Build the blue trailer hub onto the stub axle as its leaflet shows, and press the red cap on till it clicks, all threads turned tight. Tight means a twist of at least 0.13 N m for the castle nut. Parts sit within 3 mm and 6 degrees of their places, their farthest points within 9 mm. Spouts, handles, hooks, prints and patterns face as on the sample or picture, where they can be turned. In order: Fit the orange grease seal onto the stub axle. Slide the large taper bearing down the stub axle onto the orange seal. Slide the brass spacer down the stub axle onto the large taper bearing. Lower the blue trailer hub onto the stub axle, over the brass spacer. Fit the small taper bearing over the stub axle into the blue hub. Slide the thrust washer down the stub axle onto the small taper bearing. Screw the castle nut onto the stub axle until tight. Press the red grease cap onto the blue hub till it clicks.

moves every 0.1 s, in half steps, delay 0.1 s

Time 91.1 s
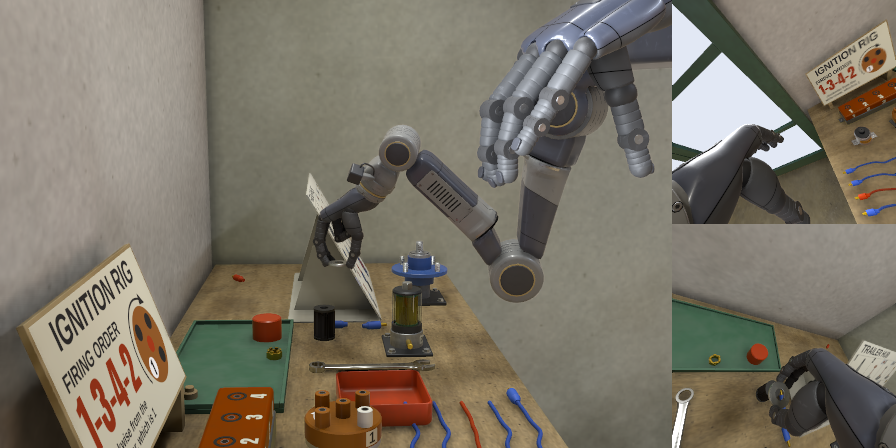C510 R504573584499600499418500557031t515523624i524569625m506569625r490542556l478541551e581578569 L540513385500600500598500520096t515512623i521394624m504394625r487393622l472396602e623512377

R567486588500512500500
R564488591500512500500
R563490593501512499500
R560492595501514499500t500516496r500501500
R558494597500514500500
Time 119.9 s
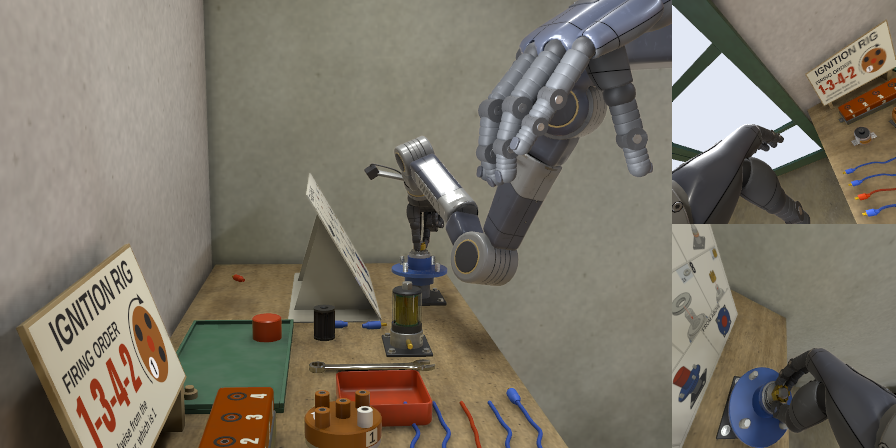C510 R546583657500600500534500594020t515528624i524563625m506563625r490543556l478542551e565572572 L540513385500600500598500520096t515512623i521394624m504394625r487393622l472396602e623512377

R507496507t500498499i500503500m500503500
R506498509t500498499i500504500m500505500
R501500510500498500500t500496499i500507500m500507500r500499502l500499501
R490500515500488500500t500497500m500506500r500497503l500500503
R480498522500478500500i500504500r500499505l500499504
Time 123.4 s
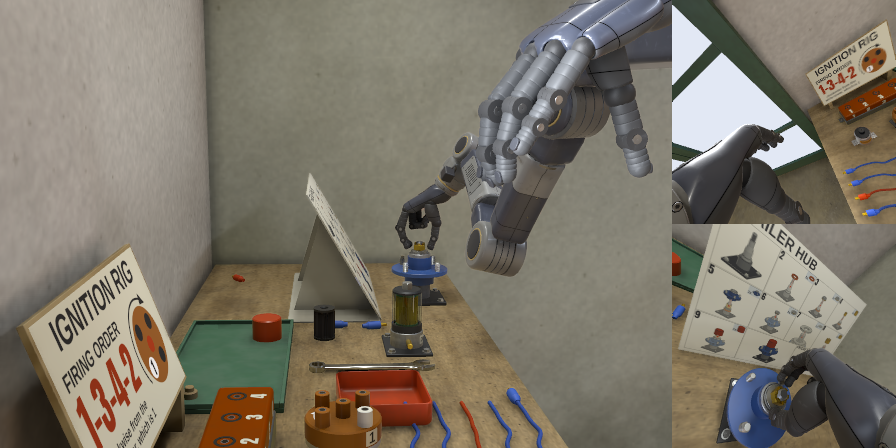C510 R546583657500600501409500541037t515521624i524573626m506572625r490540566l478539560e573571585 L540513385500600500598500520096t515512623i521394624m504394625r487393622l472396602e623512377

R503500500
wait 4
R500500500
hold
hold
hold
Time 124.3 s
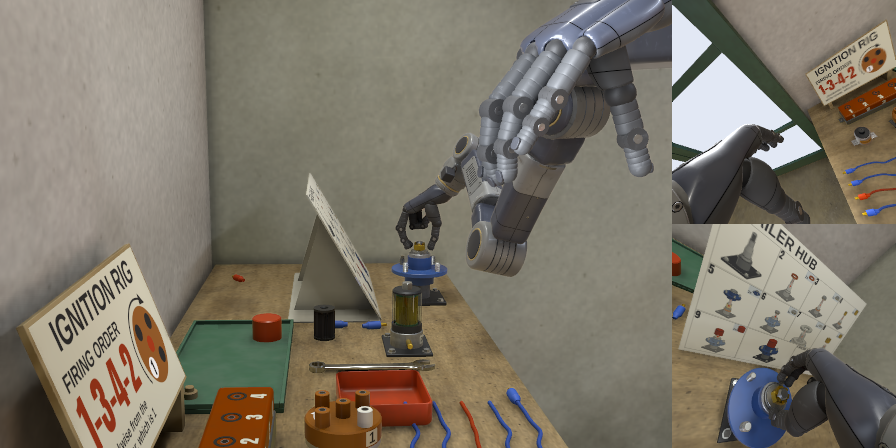C510 R546583657500600500409500541037t515521624i524573626m506572625r490540566l478539560e573571585 L540513385500600500598500520096t515512623i521394624m504394625r487393622l472396602e623512377

Rt500508500i500490500m500492500
Rt500512500i500487500m500488500
Rt500511500i500490499m500488500
Rt500501500i500494499m500500499
Rt501508497i499495498m500496497r500500499l501500499
Rt502518494i498491497m500492496r500500497l501500497
R503500500t503522492i498489496m499490496
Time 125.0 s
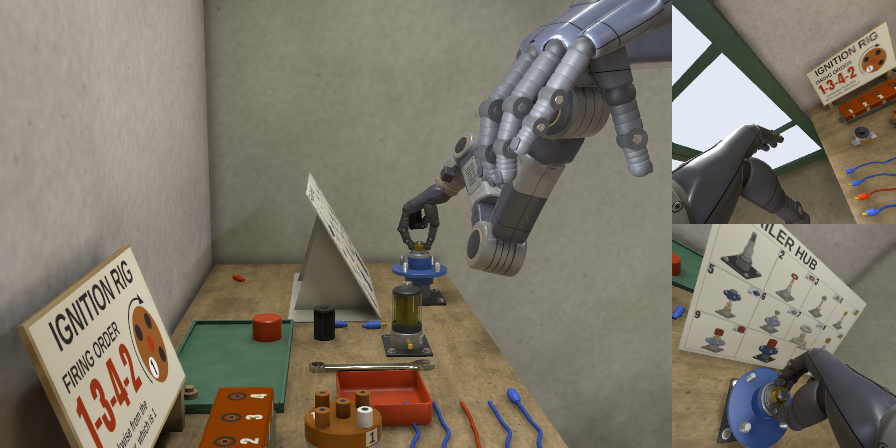C510 R546583657500600500409500541020t515528624i524562626m506564625r490540565l479539559e573571585 L540513385500600500598500520096t515512623i521394624m504394625r487393622l472396602e623512377

Rt502517495i499491497m499492497r500500497l501500497
R503498500500508500500t502516495r500500497l501500497
R503498500500524500500r500500497
R503500500500534500500r500500497l500500498
R503498500500536500500
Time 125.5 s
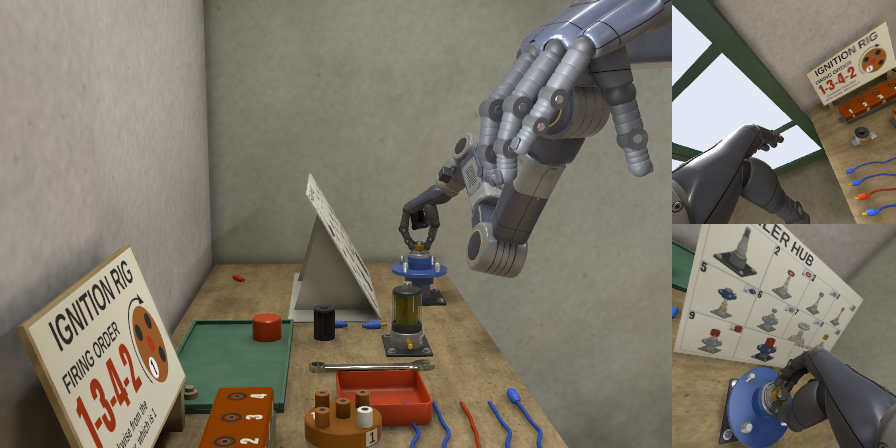C510 R546583657500600500414500552018t514530624i525562625m506563624r490540560l480539555e573572582 L540513385500600500598500520096t515512623i521394624m504394625r487393622l472396602e623512377

R501498501500538500500r500501497l500500498
R501498501500538500500
R503498500500538500500
R503498500500538500500t504517495i498490497r499501499l500501499
R501498499500538500500
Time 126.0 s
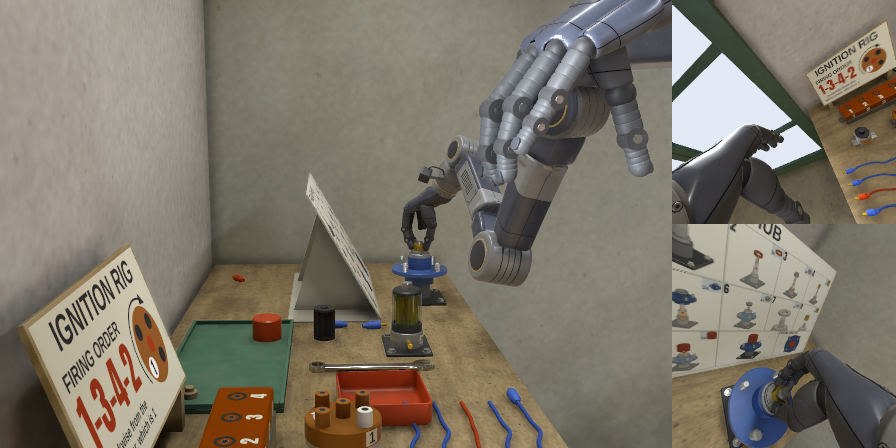C510 R546583657500600500438500578018t514530624i525562625m505563624r491541557l479539552e573574575 L540513385500600500598500520096t515512623i521394624m504394625r487393622l472396602e623512377

R501498499500538500500
R503498500500536500500i497489496r500501499l500501499
R503498500500536500500t504520494i497488496m500492497
R501498499500538500500t504520493r500501499l500501499
R501498499500538500500
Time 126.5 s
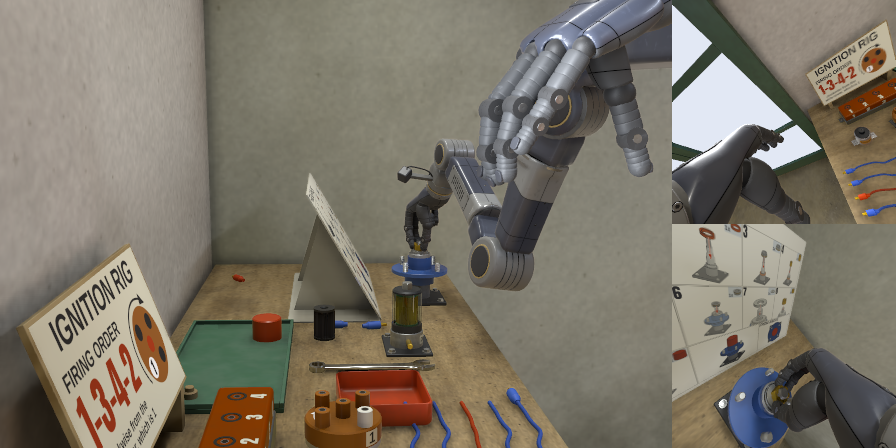C510 R546583657500600500465500594018t514530624i524562626m505563624r490542556l478541551e572575572 L540513385500600500598500520096t515512623i521394624m504394625r487393622l472396602e623512377

R503498500500530500500r500501500
hold
hold
hold
hold
hold
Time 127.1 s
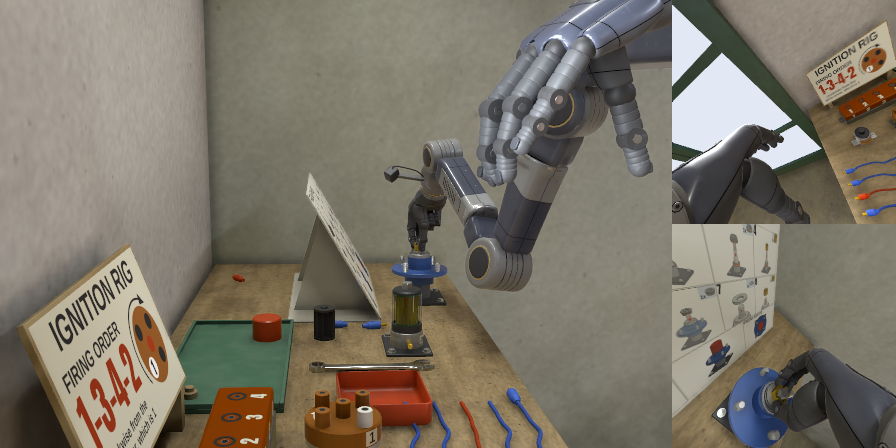C510 R546583657500600500485500599018t514530624i524562626m505563625r490543556l478541551e571575571 L540513385500600500598500520096t515512623i521394624m504394625r487393622l472396602e623512377

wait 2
R503496500500514500500
R503496500500528500500
R503498500500534500500
R503496500500534500500
R503496500500534500500
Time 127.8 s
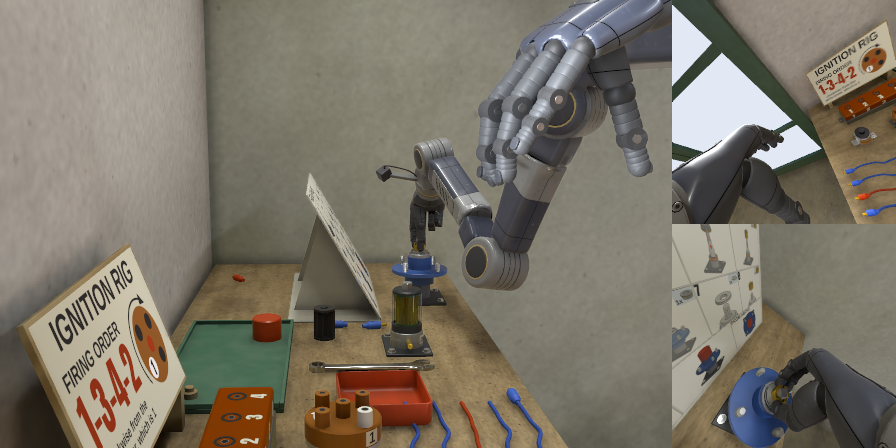C510 R546583657500600500508500600018t515530624i524563626m505563625r490543556l478541551e569574571 L540513385500600500598500520096t515512623i521394624m504394625r487393622l472396602e623512377

R503498500500532500500
R503496500500532500500t503520493i497486495m500491497
R503496500500530500500
R503498500500520500500t503522492m500491496
Ri498485495
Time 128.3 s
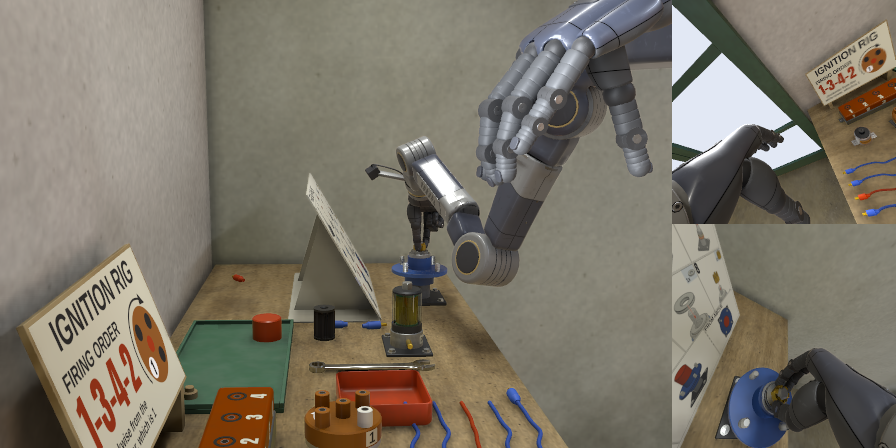C510 R546583657500600500534500594018t514530624i523562626m505563625r490543556l478541551e565573571 L540513385500600500598500520096t515512623i521394624m504394625r487393622l472396602e623512377

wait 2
R503496500t502512497i498493498m500495499
R504496501t499500500i499500500m500500501
R504496504t500499500i500502500m500502500
R506496506t500498500i500503500m500503500
R506498506t500498499i500504499m500504499
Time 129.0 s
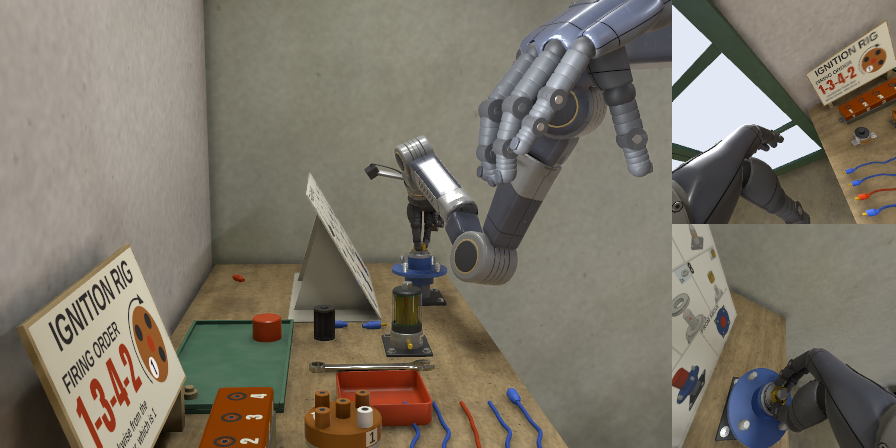C510 R546583658500600500535500594022t514527624i524563626m506564625r490543556l478541551e564572572 L540513385500600500598500520096t515512623i521394624m504394625r487393622l472396602e623512377

R501498507500498500500t500495500i500509500m500507500r500499502l500499501
R489500514500488500500t501495500m500506500r500500504l501497503
R477500522500476500500t501496500r500499504l501498505
R480500531500472500500t502498500i500501500m501502500r500497504
R491500534499472501500r500498504l500500502
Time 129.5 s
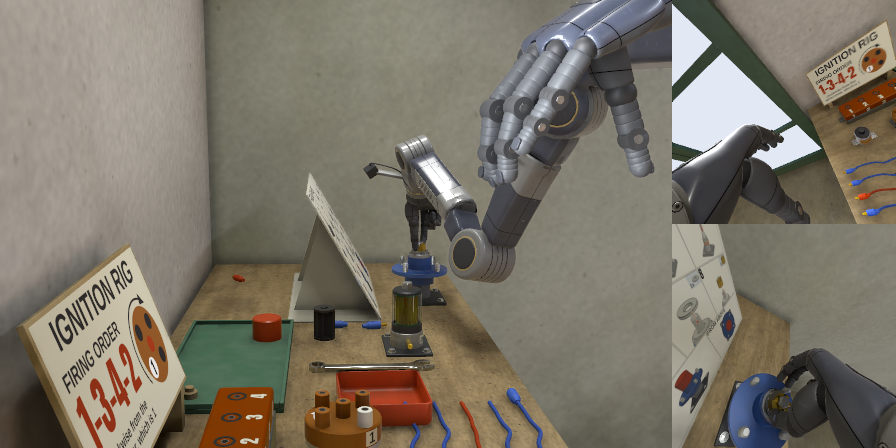C510 R543582661501600500524500597038t514519624i524573626m506572625r490542560l479539555e563571575 L540513385500600500598500520096t515512623i521394624m504394625r487393622l472396602e623512377

R505500531499472501500t501502500r500499505l500500502
R518498527501472501500t500504500
R528498517501472501500t497506499l500500502
R532500505500472500500t495503499
R534502489500472500500t493500500l501500502
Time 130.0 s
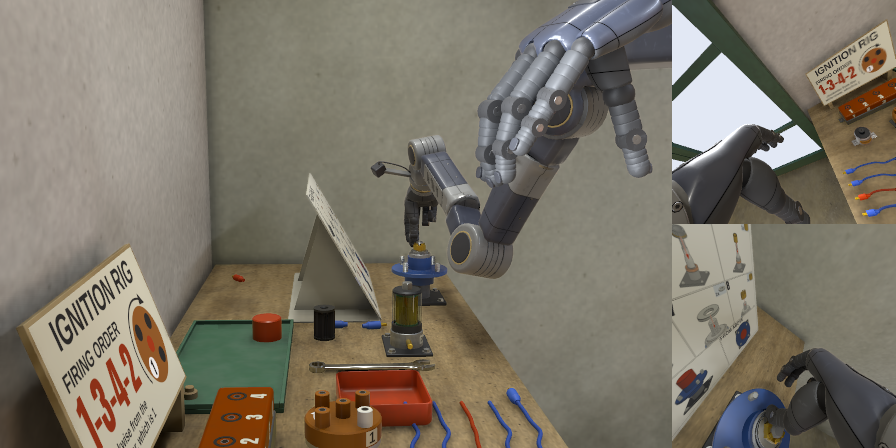C510 R545582668500600500497500600033t520525624i524572626m507572625r490540566l478539558e566571578 L540513385500600500598500520096t515512623i521394624m504394625r487393622l472396602e623512377

R527502476500472500500t494496501
R512502466500472500500
R498500463500472500500t500497500
R485500467500470500500t502498500
R473500473500470500500t502499500
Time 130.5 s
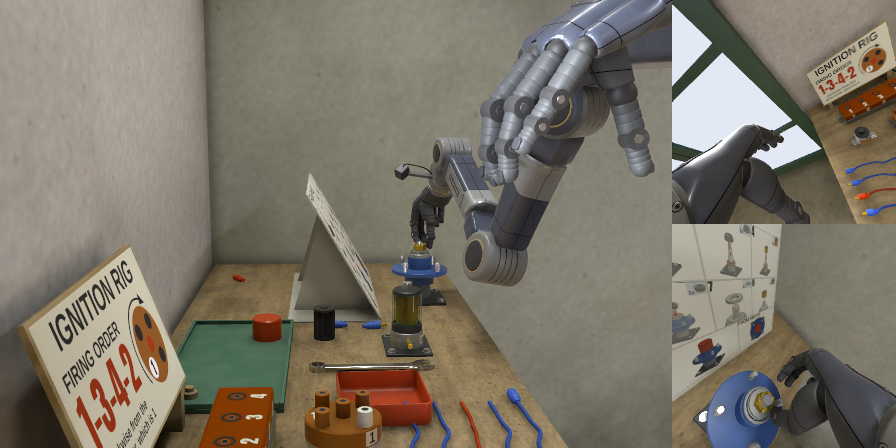C510 R548582661500600500471500596036t513522624i524572626m507572625r490540566l479539559e571574574 L540513385500600500598500520096t515512623i521394624m504394625r487393622l472396602e623512377

R468500484500472500500
R465500495499472501500
R466500508499472501500
R472500520500472500500
R481498527500472500500
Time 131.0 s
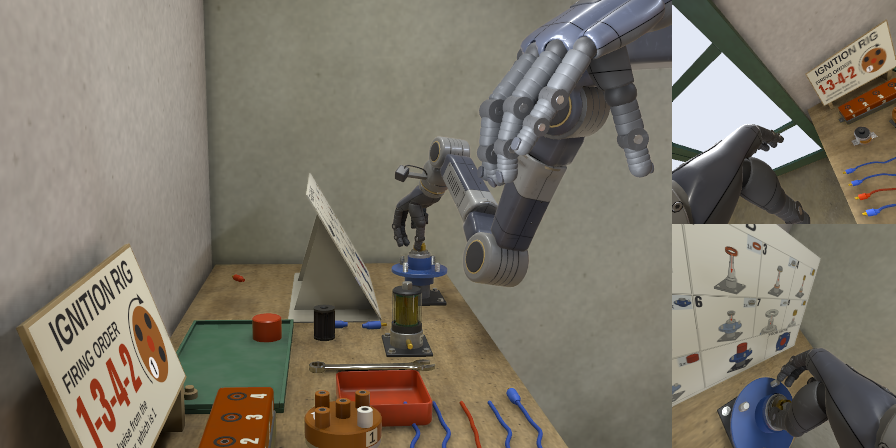C510 R539582659500600500446500584038t515520624i524572626m507572625r490540566l479539559e569573577 L540513385500600500598500520096t515512623i521394624m504394625r487393622l472396602e623512377

R494500531500474500500
R510500530500474500500
R524500524500472500500t497501500
R534502512499472501500t495498500
R537502498499472501500
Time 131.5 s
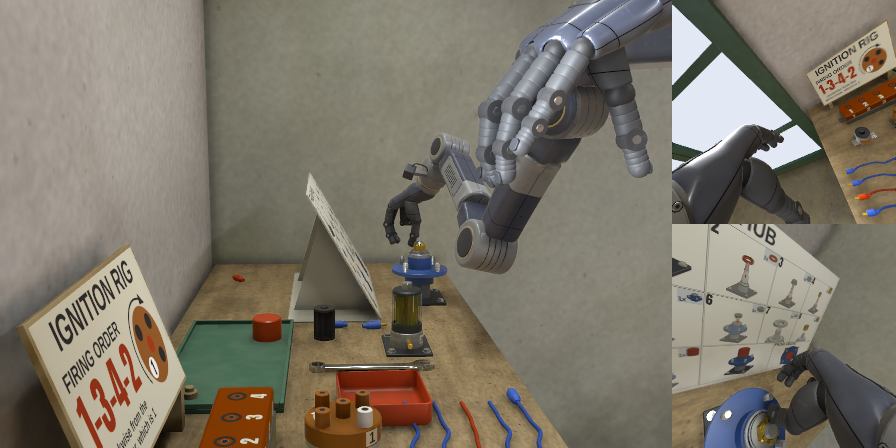C510 R539582666500600500426500567032t517526624i524572626m507572625r490540566l479539559e569569586 L540513385500600500598500520096t515512623i521394624m504394625r487393622l472396602e623512377

R536502482500472500500t497493501
R524500471500472500500
R512500463500472500500t501498500
R505498462500474500500t502500500
R504500473500484500500t502501500
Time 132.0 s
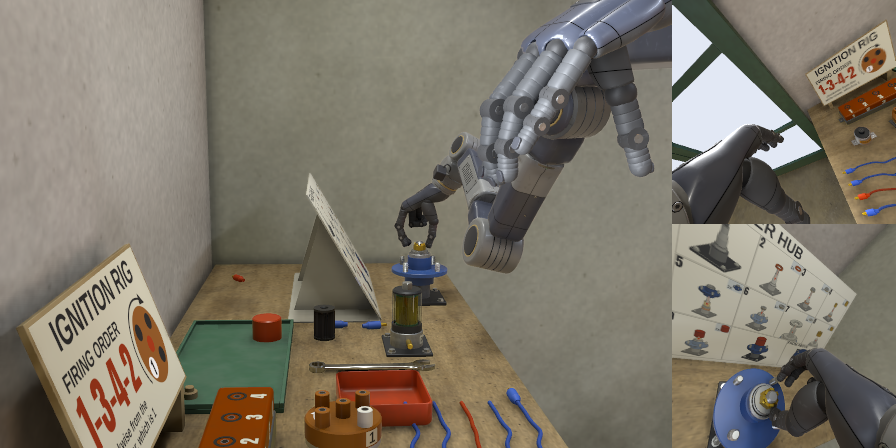C510 R545582660500600500411500546038t514520624i524572626m507572625r490540566l479539559e572570585 L540513385500600500598500520096t515512623i521394624m504394625r487393622l472396602e623512377

R509502489
hold
hold
hold
hold
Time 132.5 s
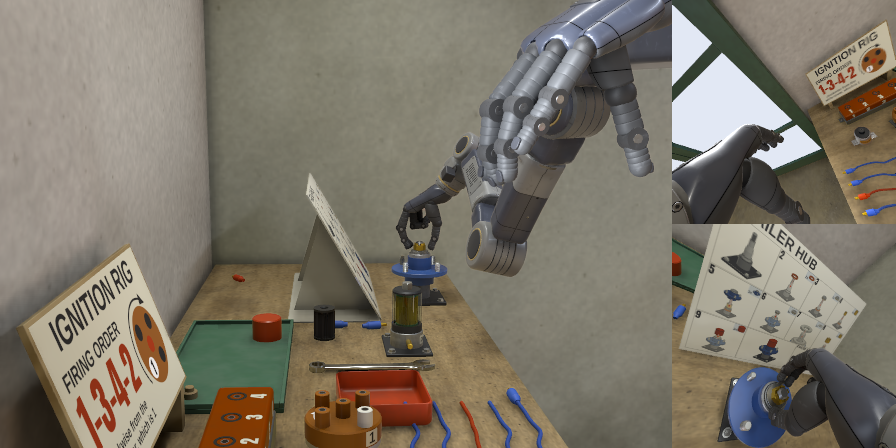C510 R546583657500600500409500542037t515521624i524572626m507572625r490540566l479539559e573571585 L540513385500600500598500520096t515512623i521394624m504394625r487393622l472396602e623512377

hold
hold
R501502501
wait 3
Rt500509500i500491500m500492500
Rt500512500i500487500m500488500
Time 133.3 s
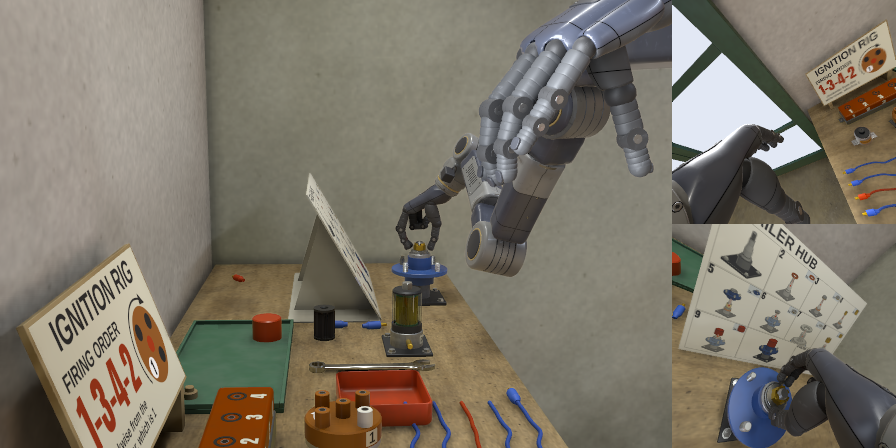C510 R546583657500600500409500542033t515523624i524570626m507570625r490540566l479539559e573571585 L540513385500600500598500520096t515512623i521394624m504394625r487393622l472396602e623512377

Rt500512500i500488500m500488500
Rt500499500m500495500
Rt500505498i499497498m499498498
R503500500t501516495i498493497m499494496r500500498l500501498
Rt503526491i498489496m499490495r500500497l500500497
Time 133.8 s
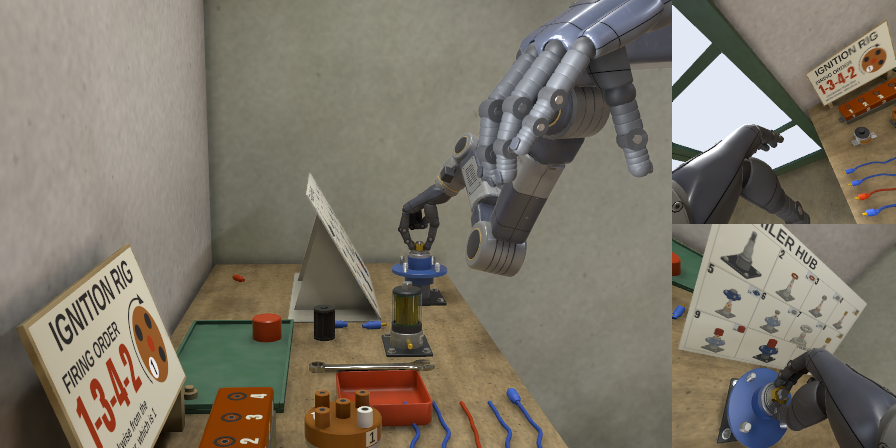C510 R546583657500600500409500541018t515529624i524561625m506563625r490540565l479539559e573571585 L540513385500600500598500520096t515512623i521394624m504394625r487393622l472396602e623512377

Rt503526491i498488496m500489496
R501498501500508500500i498487496m500488495r500500497l501500498
R501498501500524500500r500500497l501501498
R501498501500534500500m499487495l501501498
R503498500500538500500r500500497l500500498
